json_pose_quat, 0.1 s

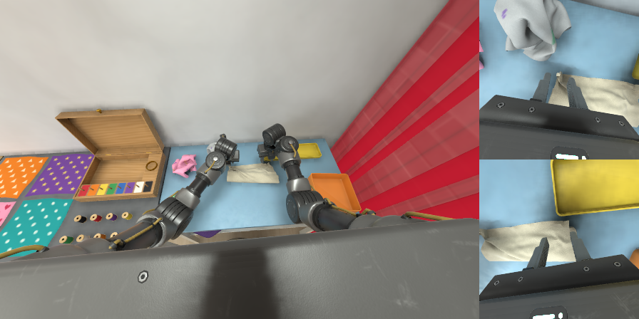R 566 -189 78, 5 -1 -100, 11 -99 1, 42. L 578 14 73, 31 -1 -95, -7 -100 -2, 33. Base. Head -5 57. Camera 120 -6 788, 54 -5 -84, -9 -100 0
{"right": {"position": [0.566, -0.189, 0.078], "rotation": [0.005, 0.998, 0.055, 0.024], "gripper": 0.042}, "left": {"position": [0.578, 0.014, 0.073], "rotation": [0.002, -0.987, 0.036, -0.157], "gripper": 0.033}, "base": [0.000, 0.000, 0.000], "head": [-0.086, 0.995]}

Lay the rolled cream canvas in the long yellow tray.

{"right": {"position": [0.559, -0.179, 0.080], "rotation": [0.012, 0.991, 0.133, 0.027], "gripper": 0.045}, "left": {"position": [0.568, 0.031, 0.084], "rotation": [0.003, -0.987, 0.036, -0.157], "gripper": 0.036}, "head": [-0.083, 0.996]}
